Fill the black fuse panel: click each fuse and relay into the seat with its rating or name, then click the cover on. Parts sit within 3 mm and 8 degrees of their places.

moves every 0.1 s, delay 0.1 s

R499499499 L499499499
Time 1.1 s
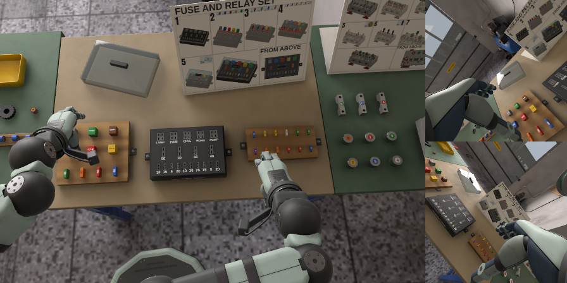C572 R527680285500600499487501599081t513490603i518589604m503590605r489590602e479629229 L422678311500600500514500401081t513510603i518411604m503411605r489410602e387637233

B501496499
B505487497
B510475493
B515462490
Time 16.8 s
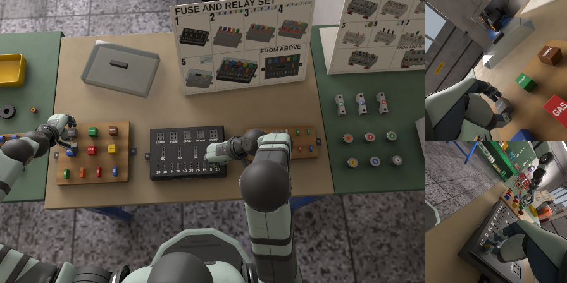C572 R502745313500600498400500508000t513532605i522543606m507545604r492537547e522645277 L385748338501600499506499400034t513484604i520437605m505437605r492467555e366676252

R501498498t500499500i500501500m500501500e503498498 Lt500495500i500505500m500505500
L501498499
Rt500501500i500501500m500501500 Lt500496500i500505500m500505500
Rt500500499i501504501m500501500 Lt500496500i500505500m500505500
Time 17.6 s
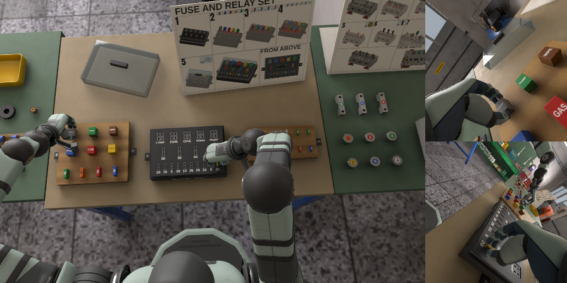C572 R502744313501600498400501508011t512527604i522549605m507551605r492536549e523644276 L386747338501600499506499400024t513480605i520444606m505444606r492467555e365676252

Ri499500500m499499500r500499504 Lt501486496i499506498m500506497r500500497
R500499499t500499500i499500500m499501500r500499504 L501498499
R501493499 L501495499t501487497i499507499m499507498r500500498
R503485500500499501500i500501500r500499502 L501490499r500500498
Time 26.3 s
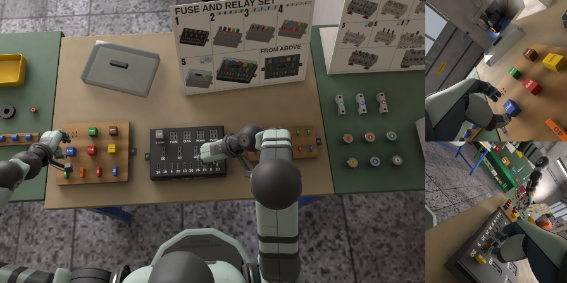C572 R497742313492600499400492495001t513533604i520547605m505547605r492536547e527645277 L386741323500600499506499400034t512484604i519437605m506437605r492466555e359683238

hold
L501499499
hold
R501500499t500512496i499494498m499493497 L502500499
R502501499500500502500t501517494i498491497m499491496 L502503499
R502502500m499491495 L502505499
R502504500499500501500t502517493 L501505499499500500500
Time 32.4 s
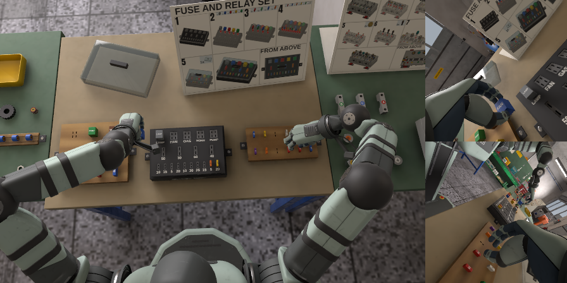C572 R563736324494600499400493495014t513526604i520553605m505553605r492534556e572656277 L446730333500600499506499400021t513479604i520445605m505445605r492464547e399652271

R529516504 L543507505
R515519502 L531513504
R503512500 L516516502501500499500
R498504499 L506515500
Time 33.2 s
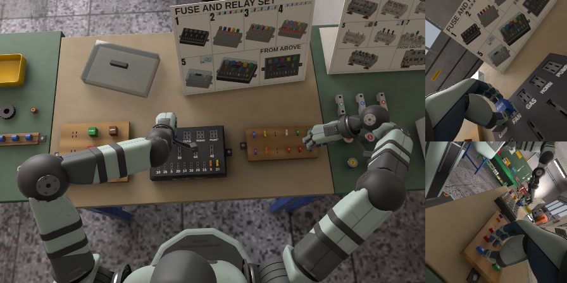C572 R576744326492600499400492495014t513526604i520553605m505553605r492534556e583668278 L467738336500600500506500400021t512479604i520445605m505445605r492464547e419654281

hold
hold
R497499498 L498499498
R496499498 L497499498
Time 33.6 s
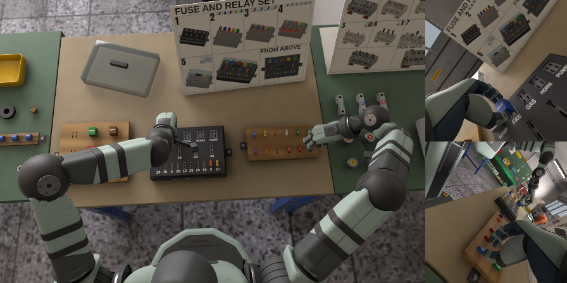C572 R576744326492600499400492495014t513526604i520553605m505553605r492534556e583668278 L467738336500600500506500400021t512479604i519445605m505445605r492463547e419654281

L496500498
hold
hold
hold
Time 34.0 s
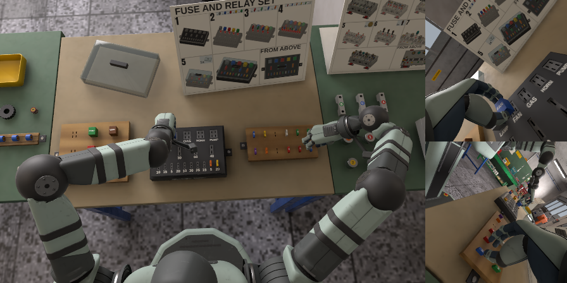C572 R576744326492600499400492495014t513526604i520553605m505553605r492534556e582668278 L466738335500600500506500400021t512479604i519445605m505445605r492463547e418654281

R499501498 L501501499501500501500t500485496i499507498m500508496
R499504498 L501503500501501502500t501478493i499510497m500512495
R499506498 L500505500t501477493i499511497
R499506499 L500506499t502476492m500513495
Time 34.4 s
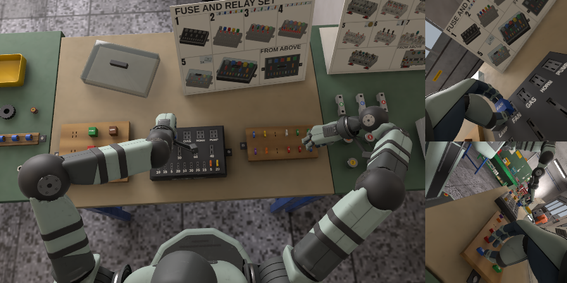C572 R576745325492600499400492495014t513526604i520553605m505553605r492534556e582668278 L466738336499600501506501400021t512479604i519446605m505446605r492463547e420654281

R499505499499500500500 L499508498
R499505499 L499509497e500508506
R499506499 L499511497500500500500
R499506499 L499511497
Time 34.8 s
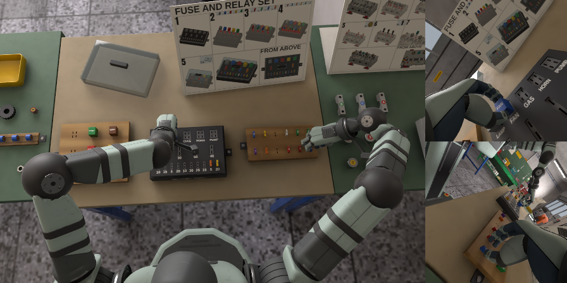C572 R576748325492600498400492495014t513526604i520553605m505553605r492534556e582670279 L467741336499600501505501400020t512479604i520446605m506446605r492463547e420655283

R499505499 L498511497
R499505499 L499512497
R498503500
L499509497
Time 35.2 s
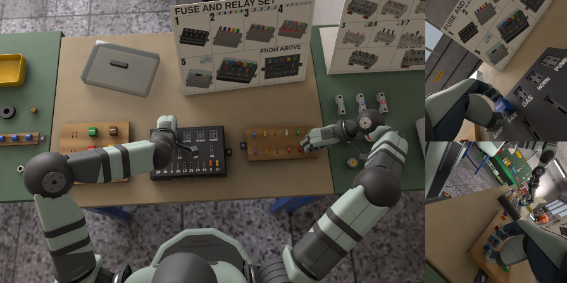C572 R576750325492600498400492495014t513526604i520553605m505553605r492534556e582671280 L467742336499600502506502400020t512478604i520445605m506446605r492463547e420656283

Lt503476492i499511496m498512495
hold
hold
hold
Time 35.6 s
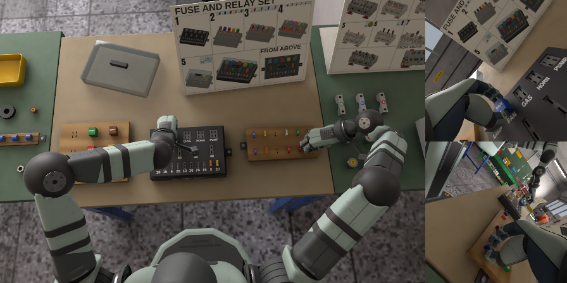C572 R576751325492600498400492495014t513526604i520553605m505553605r492534556e582671280 L467742336499600502506502400020t512478604i520445605m505445605r492463547e420656283

R500499500
hold
R500500500
hold
hold
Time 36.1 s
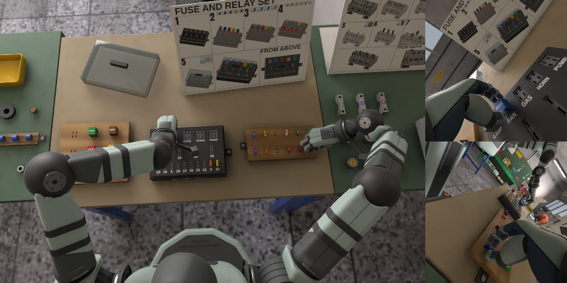C572 R576751325492600498400492495014t513526604i520553605m505553605r492534556e582672280 L467742336499600502506502400020t512478604i520445605m505445605r492463547e420656283

hold
L499502498t501488497i499506499m500506498
Rt500501500i499498500m500499500 L499498499t499500500i500501500m500501500
Rt500504500i499495500m500495500 L499498499t500501500i500499500m500499500
L499498499
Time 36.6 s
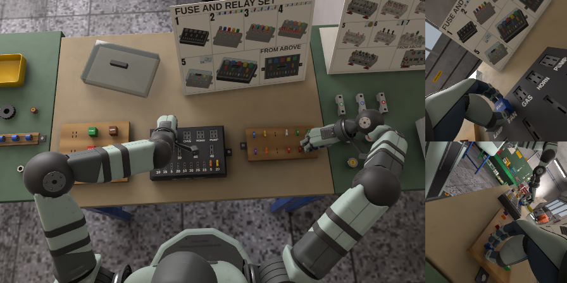C572 R576751326492600498400492495014t513526604i520553605m505553605r492534556e582672280 L467742336499600501505501400022t512479604i520445605m505445605r492463547e420656283

Rt500504500i500495500m500495500 Lt500500499i500499500
Rt500504500i500495500m500495500 Li500499500m500499500
Ri500495500m500495500 Lt500504500i500496500m500496500
Rt499500500i500495500m500495500 Lt500504500
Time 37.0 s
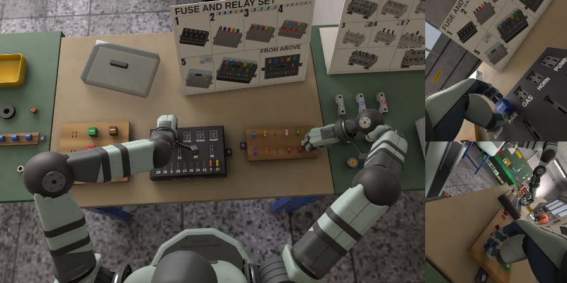C572 R576751326492600498400492495004t513530604i520547606m505547605r492534556e582671280 L467742336499600501505501400025t512481604i520443605m505443605r492463547e420656283

Rt500503499i500498499m500499499
Rt501508497i499497498m500498498r500500498 Lt501500500m500498500r500501504
R499500498t501510497i499497498 Li500499500
R499499498t501512497i499496498m499495498r500500497 L499498499t501500501i500498500m500498500r500501504
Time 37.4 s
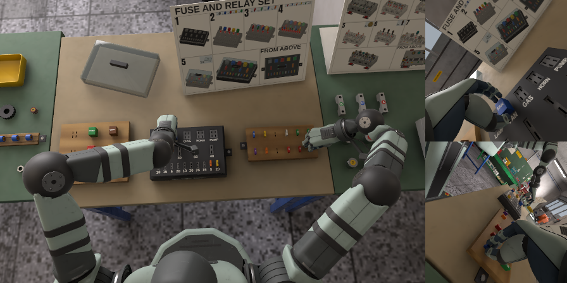C572 R576751326492600498400492495002t513530604i520544606m505545605r492534555e582671280 L466742336499600501505501400032t512484604i520440605m505439605r492464548e420656283

R499495498 L499492499r500501504
R499490498t502510497r500500498 L497486498r500501504
R498481498r500500498 L485485496r500501503
R495473497 L471488493r500501502
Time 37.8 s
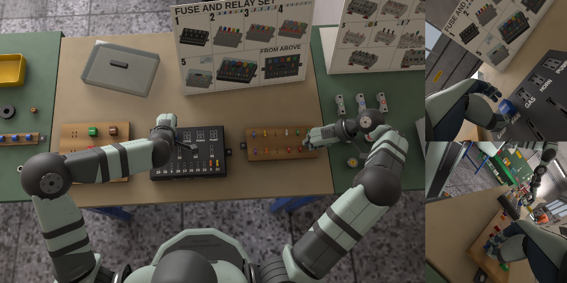C572 R576749326492600498400492495001t512530605i520543606m505545605r492534552e582670280 L466739336499600501505501400034t513484605i520438605m505438605r492465553e419654282

R484468496m500496498r500500498 L458493491
R471467494 L449497490499500499500
R457477492r500500498 L445499490e450508481
R448490490 L446499490e451511478
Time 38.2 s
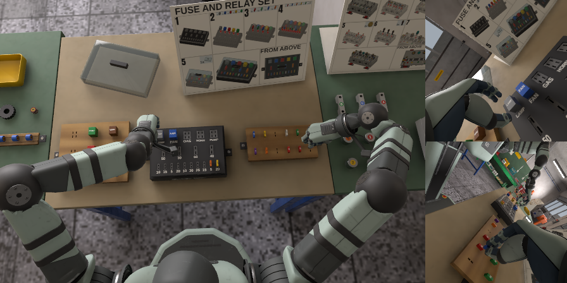C572 R570737325492600498400492495001t512530605i520543606m505545605r492534550e578661276 L451735333499600500505500400034t513484605i520438605m505438605r492466555e404653275

R445498490 L447500490e454513475
R445500490r500501499 L448500490e456515471
R445500489 L448499489e458519468
R444500489 L449500489
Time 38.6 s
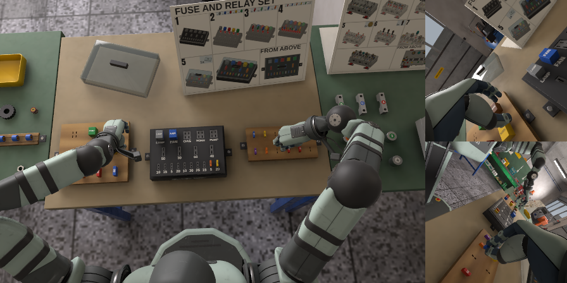C572 R548734321492600498400492495001t512530605i520543606m505545605r492534549e560649278 L428735329500600500505500400034t513484605i520438605m505438605r492466555e384658264

R444500489r500501499 L451502490499499500500
R444500490 L455506491
R446500490 L467511493
R446500490 L480515495500500500500
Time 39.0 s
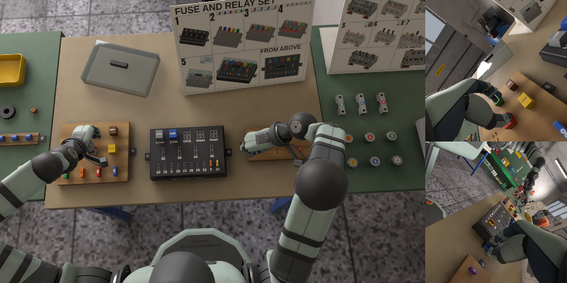C572 R524734317492600498400492495001t512530605i520543606m505545605r492535548e544644277 L408737325500600499506499400034t513484605i520438605m505438605r492466555e369667250

R447501490 L491510498
R449503491
R459508492
R469513494 L502499499
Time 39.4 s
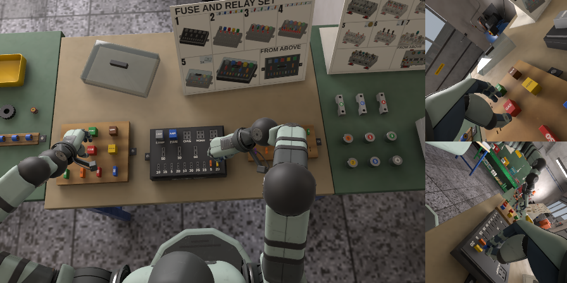C572 R501735314492600498400492495001t512530605i520543606m505545605r492535547e530642274 L402741324501600499506499400034t513484605i520438605m505438605r492466555e365672247

R483516496
R492515497
R498509498t503511496r499501499
R501503499
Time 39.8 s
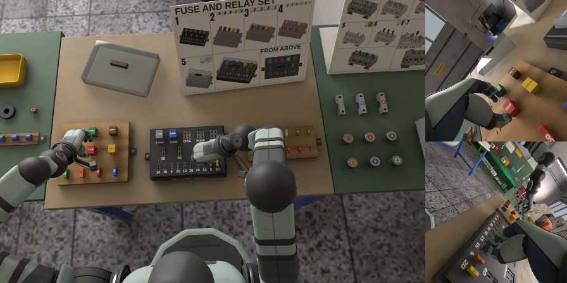C572 R491741312492600498400492495001t512530605i520543606m505545605r492535547e524645276 L402741324500600499506499400034t513484605i520438605m505438605r492466555e365672247

hold
hold
hold
hold
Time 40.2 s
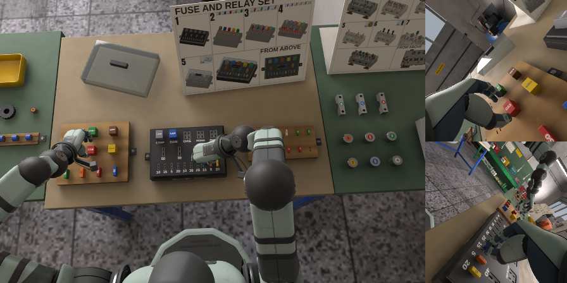C572 R491742312492600499400492495001t513530604i520543606m505545605r491536546e524645277 L402741324500600499506499400034t513484605i520438605m505438605r492466555e365672247

R502500499 L502499499
R503500499 L503499499
L503499499
hold
hold
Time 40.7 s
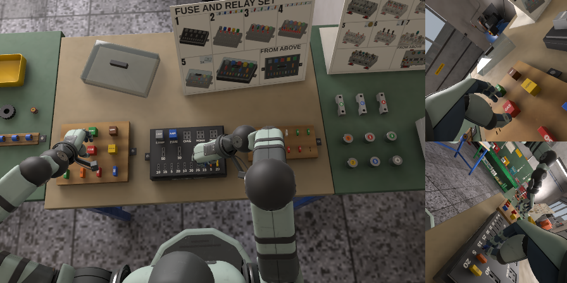C572 R492742312492600499400492495001t513530604i520543606m505545605r491536546e524645277 L403741324500600499506499400034t513484605i520438605m505438605r492466555e366672247

hold
R500500499500502498500t504517494i499495497m500494497r500500501 L501501499
R500502499500504497500t504521492i498493496m500492496 L501504500
R500503499i498492496 L500505500
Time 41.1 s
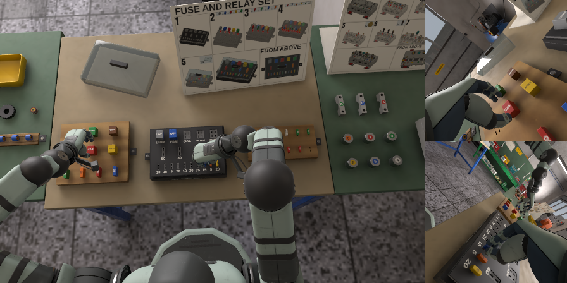C572 R492742312494600499400494497000t513531604i520543606m505545605r491536547e524645277 L403742324500600499506499400034t513484605i520438605m505438605r492466555e366672247

R500504499500501499500 L500505499
R501505500500500497500t504520492i498492496 L501505499
R502507499500500495500 L502505499
R502506499 L501503500
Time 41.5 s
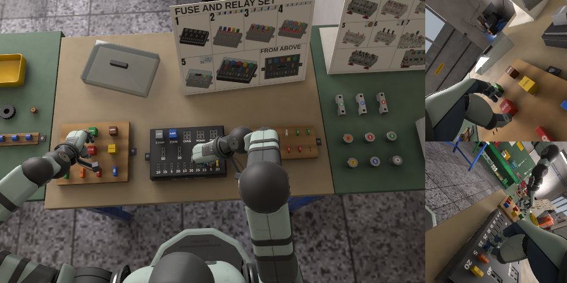C572 R491743312497600499400497499000t513531604i520543606m506544605r491536547e521645276 L403744324500600499506499400034t513484605i520438605m505438605r492466555e365673248

R502505499500500498500
hold
hold
R503506499500500498500t504523490i498491496m498492496r500500499e502501503 L501502499
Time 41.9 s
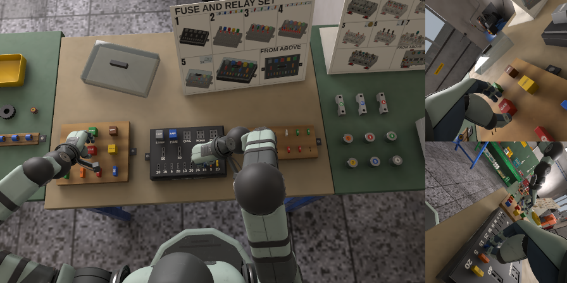C572 R491744312500600499400499499000t513531605i520543606m506544605r491536547e520645275 L403745324500600499506499400034t513484605i520438605m505438605r492466555e366673248

R503508499500500496500t504525488i497490495m498491495e502501503 L501504499
R503509499t504526488i497490495e503502504 L501505499
R504510499t504525489e504504506 L501505500
Re504503505 L502503500
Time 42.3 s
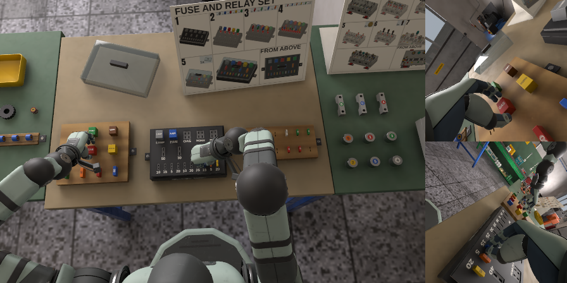C572 R491745312502600499400502498000t513532604i519543606m504544605r491536546e521644275 L402747324500600499506499400034t513484605i520438605m505438605r492466555e365674249

Rt503523489i498488494m500489494
hold
R504508499
Rt501518493i497491496m503492496
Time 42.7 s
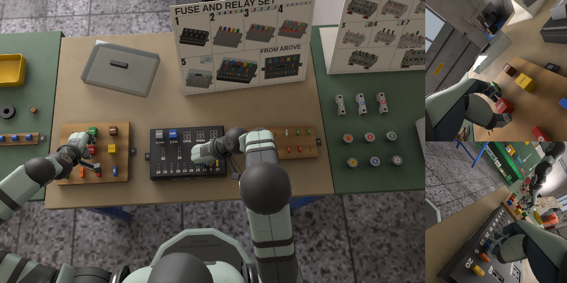C572 R491745313502600500400502499000t514532604i522544605m501543604r491536546e522644276 L403747324500600499506499400034t513484605i520438605m505438605r492466555e365674249

R502503497t499506498i498497499m501499499 L501499499
R501499497t498499500i499500500m500503501 Lt500497500i500502500m500502500
R500499497i499500500m499503501 Lt500494500i500505500m500505500
Rt499499500m499502500 Lt500494500m500505500
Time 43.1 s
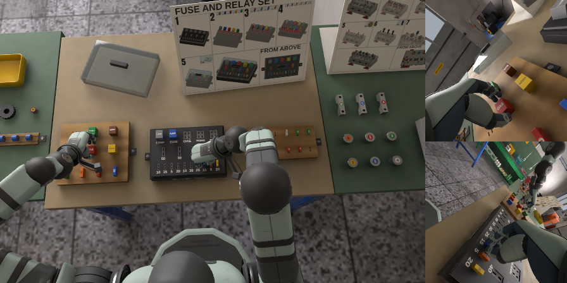C572 R492745313503600499400503499001t514531604i522546606m502545605r491536546e522644275 L403748324500600499506499400032t513483605i520439605m505438605r492466555e365674249

Rt499499500i499500499m499502500 Lt500494500i500505500m500505500
Rt500497500i500503499m500504500r500499501 Lt500495500i500505500m500505500
Rt500497500i500504499m500504500 Lt500500499i500503500m500501500
R501499499i499504500m500502500 Lt500494498i499502499m500502498
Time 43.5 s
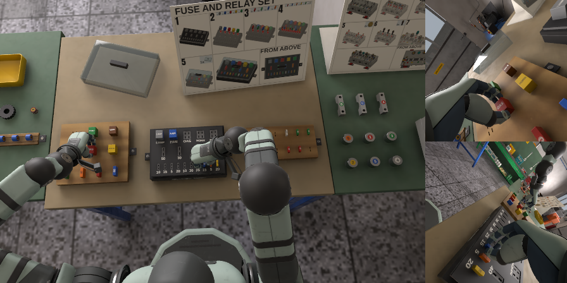C572 R492745312503600499400503499006t513529604i521547605m501548605r491536547e522644275 L403747324500600499506499400023t513479605i520443606m505443606r492466555e365674249

Rr500500501 Lt501489497i499503499m500504498r500500498
R501498499t500497500i499503500m500501500r500500501 L501499499t501485496i499505498m500506497
R501493499t500496500i500503500m502502500r500499504 L501495499m500506498r500500497
R503486500500500501500i500502500m502503500r501498505 L501490499
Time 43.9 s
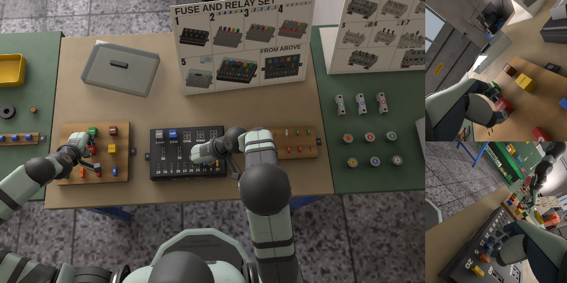C572 R491744312503600499400503499010t513528604i520551605m501550605r491535548e521643275 L403747324500600499506499400022t513478604i520443605m505443605r492466554e365674249

R512480503m503502500r501499505 L502482499501500500500t501488497i499506499r500500498
R522479507500500502500t500501500r500499504 L504475499r500500498
R535486513500499502500m502501500r500500503 L510468500e507486500
R545494517500499502500 L520465502r500500498e513480506
